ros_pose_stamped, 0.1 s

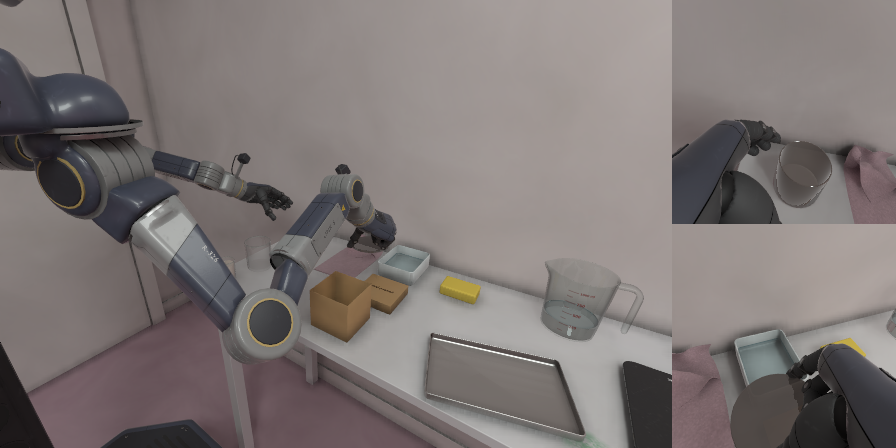R 578 -359 139, 30 39 -87, 75 -66 -4, 62, tips 14 -5 125, 14 99 126, 7 45 63, -11 43 56, -22 42 51. L 601 -27 148, 28 -68 -68, -93 -37 0, 96, tips 15 19 119, 21 -113 120, 4 -113 122, -13 -114 118, -28 -111 98. Camera -81 -713 499, 76 53 -38, 57 -82 0
right_pose: {position: {x: 0.5778, y: -0.3593, z: 0.1394}, orientation: {x: -0.882, y: -0.396, z: -0.225, w: 0.123}}
right_gripper: {position: 0.0622}
right_thumb: {thumb_x: 0.0138, thumb_y: -0.0055, thumb_z: 0.1249}
right_index: {index_x: 0.0145, index_y: 0.0988, index_z: 0.1256}
right_middle: {middle_x: 0.0067, middle_y: 0.0446, middle_z: 0.0629}
right_ring: {ring_x: -0.0105, ring_y: 0.0434, ring_z: 0.0557}
right_little: {little_x: -0.0220, little_y: 0.0418, little_z: 0.0505}
left_pose: {position: {x: 0.6005, y: -0.0269, z: 0.1483}, orientation: {x: 0.760, y: -0.514, z: 0.331, w: 0.221}}
left_gripper: {position: 0.0960}
left_thumb: {thumb_x: 0.0152, thumb_y: 0.0193, thumb_z: 0.1189}
left_index: {index_x: 0.0213, index_y: -0.1126, index_z: 0.1205}
left_middle: {middle_x: 0.0040, middle_y: -0.1131, middle_z: 0.1216}
left_ring: {ring_x: -0.0125, ring_y: -0.1139, ring_z: 0.1177}
left_little: {little_x: -0.0280, little_y: -0.1108, little_z: 0.0975}

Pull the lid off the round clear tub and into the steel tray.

right_pose: {position: {x: 0.5601, y: -0.4004, z: 0.1354}, orientation: {x: -0.912, y: -0.326, z: -0.227, w: 0.103}}
right_gripper: {position: 0.0473}
right_thumb: {thumb_x: 0.0159, thumb_y: 0.0453, thumb_z: 0.1230}
right_index: {index_x: 0.0192, index_y: 0.0438, index_z: 0.1212}
right_middle: {middle_x: 0.0068, middle_y: 0.0441, middle_z: 0.0636}
right_ring: {ring_x: -0.0108, ring_y: 0.0437, ring_z: 0.0554}
right_little: {little_x: -0.0215, little_y: 0.0413, little_z: 0.0514}
left_pose: {position: {x: 0.5518, y: -0.0140, z: 0.1532}, orientation: {x: 0.766, y: -0.527, z: 0.303, w: 0.208}}
left_thumb: {thumb_x: 0.0152, thumb_y: 0.0195, thumb_z: 0.1188}
left_index: {index_x: 0.0214, index_y: -0.1129, index_z: 0.1201}
left_middle: {middle_x: 0.0041, middle_y: -0.1138, middle_z: 0.1216}
left_ring: {ring_x: -0.0125, ring_y: -0.1135, ring_z: 0.1178}
left_little: {little_x: -0.0283, little_y: -0.1113, little_z: 0.0971}
